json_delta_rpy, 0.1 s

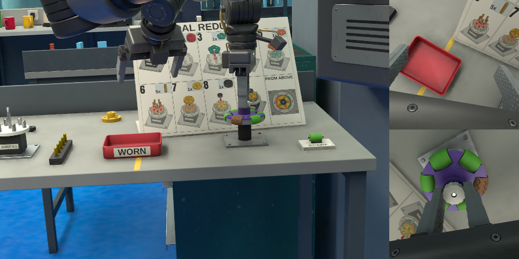R 606 -93 946, 0 0 -100, -68 73 0, 25. L 685 107 1026, 63 -16 -76, -24 -97 0, 110. Base. Camera -414 754 1236, 79 -55 -26, -58 -81 -4

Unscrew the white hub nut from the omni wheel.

{"right": {"rotation": {"roll": 0.0, "pitch": 0.0, "yaw": 11.6}, "grip": 0.15}}
